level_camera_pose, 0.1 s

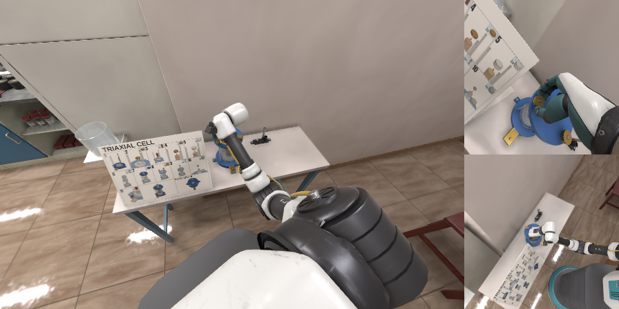R -62 523 525, -1 100 0, -59 0 81, 19, tips 13 30 123, 23 65 125, 6 63 124, -10 40 61, -21 39 55. Base. Head -35 50. Camera 714, 0 77 64, 100 0 0
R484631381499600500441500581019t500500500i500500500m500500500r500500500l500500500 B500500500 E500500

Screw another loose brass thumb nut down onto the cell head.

R484630381500600500489500599004t502511497i500494499m500496498r500500499l500500499
